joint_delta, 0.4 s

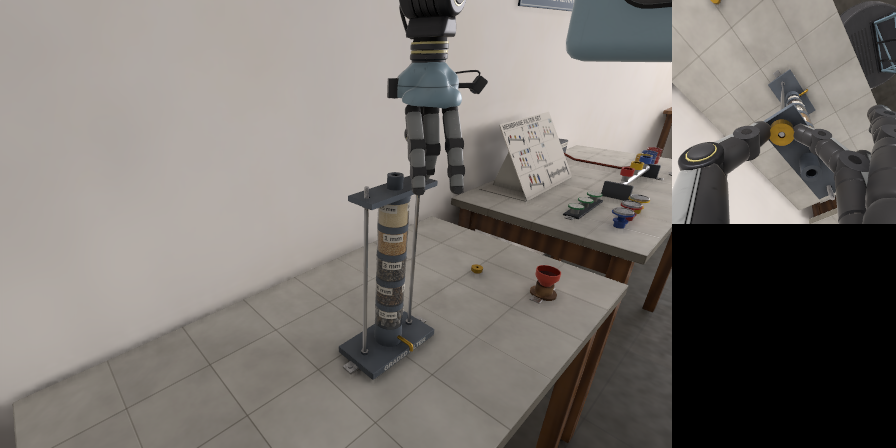R joints -20 54 -41 118 -114 -35 -41, 603 -125 373, 0 0 -100, -89 46 0, 23, tips 0 -27 175, 30 102 173, 0 20 177, -30 102 173. Torso joints 889. Base. Camera 107 344 568, 79 -46 -42, -51 -86 -2

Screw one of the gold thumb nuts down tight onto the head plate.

R455534440502558450882485t500512496i500497502m500480491r500495503 B500500500
